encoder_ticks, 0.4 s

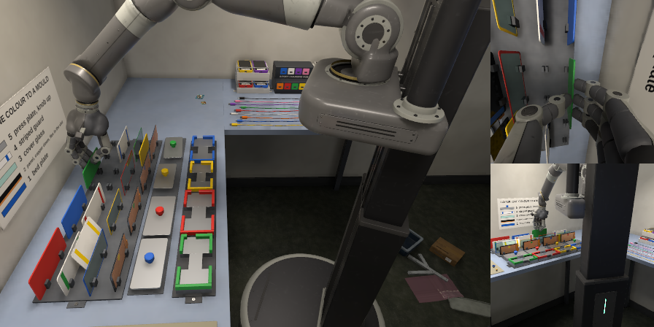R joints -9 75 1 58 -9 42 -26, 797 143 99, 18 8 -98, 90 38 19, 0, tips 0 -12 175, 30 10 178, 0 10 178, -30 10 178. Torso joints 989. Base. Camera 82 784 712, 24 -77 -59, -95 -32 4
1942,2903,2065,2705,1947,2528,1754,0,0,-12,175,30,10,178,0,10,178,-30,10,178,989,0,0,2048

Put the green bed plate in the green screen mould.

1942,2738,2084,2954,1991,2360,1810,1,0,-2,171,30,4,176,0,4,176,-30,5,176,989,0,0,2048
